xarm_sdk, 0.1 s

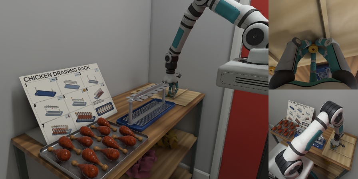R 548 -181 805, 0 0 -100, -34 94 0, 32, tips 0 -23 147, 23 -7 147, 14 20 147, -14 20 147, -24 -8 147. Base. Camera -10 964 1234, 57 -76 -30, -80 -60 2
arm.set_servo_cartesian([547.8, -181.1, 804.6, -179.9, -0.3, -159.9])
arm.set_gripper_position(172)
arm.move_thumb(0.0, -23.1, 146.9)
arm.move_index(23.3, -7.5, 147.2)
arm.move_middle(14.4, 19.8, 146.9)
arm.move_ring(-14.1, 19.8, 146.9)
arm.move_little(-23.9, -7.6, 146.8)
base.move(0.0, 0.0, 0.0)

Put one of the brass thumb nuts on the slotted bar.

arm.set_gripper_position(56)
arm.move_thumb(0.0, -17.1, 146.9)
arm.move_index(17.3, -5.5, 147.2)
arm.move_middle(11.4, 14.8, 146.9)
arm.move_ring(-11.1, 14.8, 147.0)
arm.move_little(-18.9, -6.6, 146.8)
base.move(-0.1, 0.1, 0.0)
